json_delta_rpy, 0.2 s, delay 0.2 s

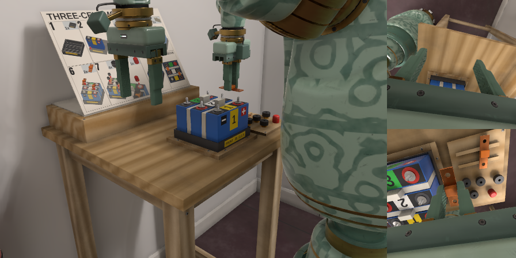R 399 -100 126, 1 0 -100, -1 -100 0, 19. L 355 255 184, -1 0 -100, 100 0 -1, 80. Base. Camera -107 615 336, 63 -69 -36, -74 -67 -2

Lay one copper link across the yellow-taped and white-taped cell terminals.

{"right": {"position": {"x": -14.5, "y": 22.7, "z": 1.3}, "grip": 0.00}}
